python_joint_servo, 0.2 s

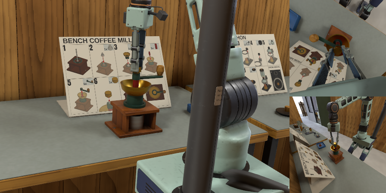R joints -13 19 -22 92 8 70 126, 511 -41 226, 0 0 -100, -68 73 0, 29. Torso joints 247. Base. Camera -557 526 506, 83 -47 -31, -47 -88 7
arm.servo_j([-0.220, 0.330, -0.387, 1.611, 0.133, 1.227, 2.197])
arm.gripper.move(0.029)
torso.move(0.247)
base.move(0.000, 0.000, 0.000)

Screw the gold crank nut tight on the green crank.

arm.servo_j([-0.244, 0.336, -0.418, 1.607, 0.145, 1.234, 2.391])
arm.gripper.move(0.021)
